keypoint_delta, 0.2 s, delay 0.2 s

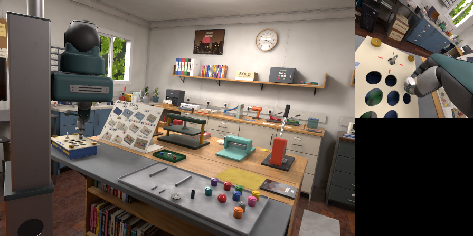R -525 370 1316, 0 100 0, -34 0 94, 11, tips 16 29 124, 15 65 125, 6 45 63. Base. Camera 452, 1 16 99, 100 -9 0

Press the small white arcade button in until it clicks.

R500507500496500510503500490t500498500i500501500m500500500 B500500500
